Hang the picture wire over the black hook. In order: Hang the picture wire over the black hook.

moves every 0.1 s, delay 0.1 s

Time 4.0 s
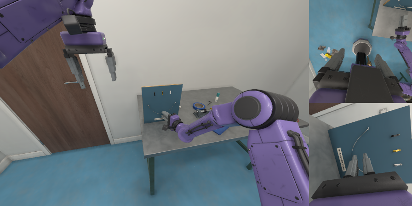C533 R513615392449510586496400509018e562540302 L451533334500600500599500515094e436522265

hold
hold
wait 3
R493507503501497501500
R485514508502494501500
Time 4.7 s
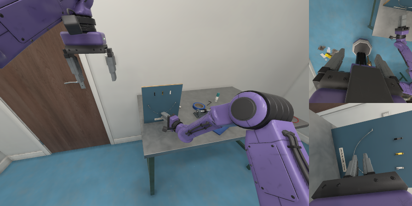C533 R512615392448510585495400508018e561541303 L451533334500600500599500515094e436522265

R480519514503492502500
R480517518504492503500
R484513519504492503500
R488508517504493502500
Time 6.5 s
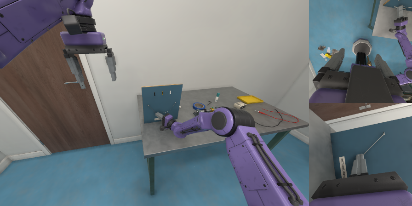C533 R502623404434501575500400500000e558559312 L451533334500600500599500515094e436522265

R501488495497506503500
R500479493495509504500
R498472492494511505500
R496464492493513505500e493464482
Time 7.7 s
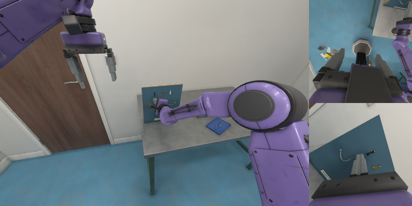C533 R499588400470512595521404519000e552531294 L451533334500600500599500515094e436522265

R499483501497506503500
R500489501498504502500
hold
hold
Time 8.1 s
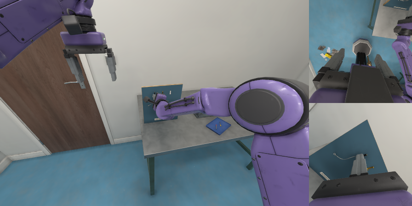C533 R498583401476514596526406521000e548527289 L451533334500600500599500515094e436522265

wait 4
R499500502
R499499504
R498499506
R499499506
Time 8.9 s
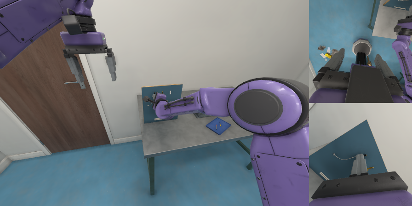C533 R498582402476514596526406520000e547528290 L451533334500600500599500515094e436522265

R499500504
hold
R502500501
R505500501e500499499
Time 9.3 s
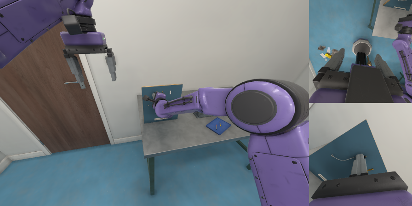C533 R498582403476514596526406520000e547528290 L451533334500600500599500515094e436522265

R506501501
R506502500
R505503500
R504504500
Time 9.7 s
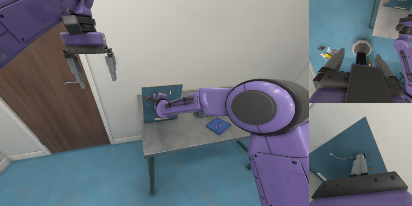C533 R499583403476514596526406520000e548528290 L451533334500600500599500515094e436522265

hold
hold
hold
hold
hold
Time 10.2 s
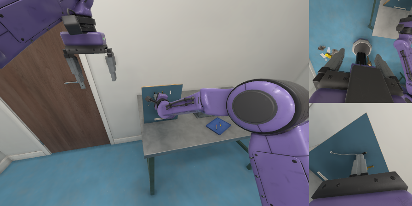C533 R500584403476514596526406520000e548528291 L451533334500600500599500515094e436522265

hold
hold
R500500500500500500518
hold
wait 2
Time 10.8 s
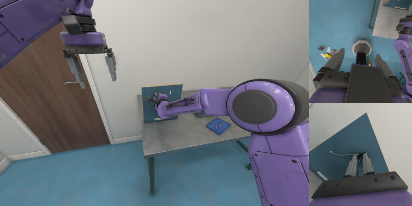C533 R500584403476514596526406520018e548528291 L451533334500600500599500515094e436522265

R501499497
R502499492
R504499485500500500540
R506500480500500500540
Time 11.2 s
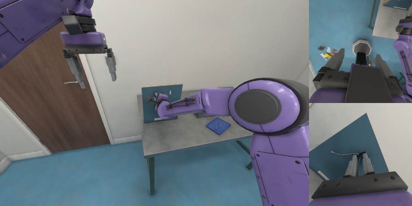C533 R501584401476514596526406520038e549527289 L451533334500600500599500515094e436522265

R508499473500500500540
R511500465500500500536
R513499461
R514499461
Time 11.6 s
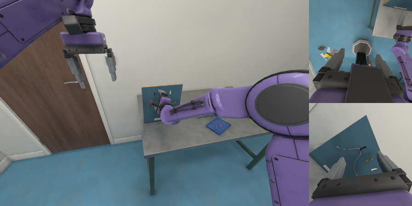C533 R505584389476514596526406520094e553522282 L451533334500600500599500515094e436522265

R511499470
R506500483e502493488
hold
hold
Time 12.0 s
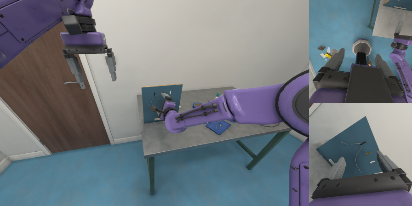C533 R507583382476514596526406520094e554519278 L451533334500600500599500515094e436522265

hold
hold
hold
hold
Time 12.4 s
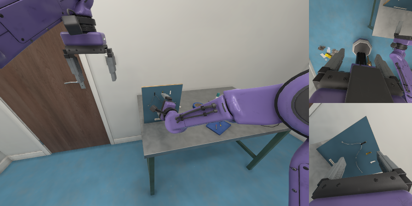C533 R507584382476514596526406520094e554519277 L451533334500600500599500515094e436522265

hold
hold
hold
hold
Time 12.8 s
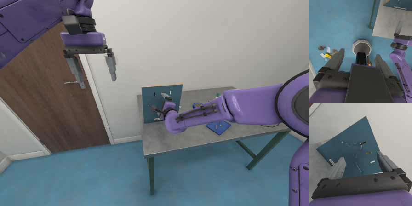C533 R507584382476514596526406520094e554519277 L451533334500600500599500515094e436522265

hold
hold
hold
hold
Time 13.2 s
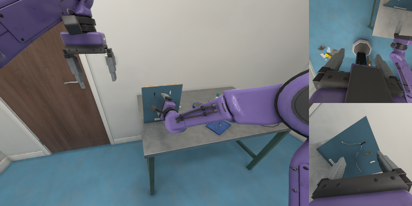C533 R507584382476514596526406520094e554519277 L451533334500600500599500515094e436522265

done
